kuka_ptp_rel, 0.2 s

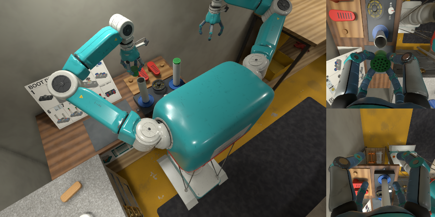R joints 89 85 -62 108 110 -102 -88, 408 -358 300, 0 -1 -100, -70 71 0, 87, tips 0 -50 123, 50 0 123, 0 50 123, -50 0 123. L joints 104 55 -63 107 -64 102 -56, 384 148 340, 0 -1 -100, -71 -71 1, 36, tips 0 25 123, 25 0 123, 0 -25 122, -25 0 123. Torso joints 424. Base. Camera -196 328 914, 47 -25 -85, -55 -83 -6

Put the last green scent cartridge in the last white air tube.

R: GRIP(87.8)
L: PTP_REL {A1 -0.66, A2 -1.47, A3 -0.70, A4 0.54, A5 -1.16, A6 -1.34, A7 1.18}
L: GRIP(21.6)
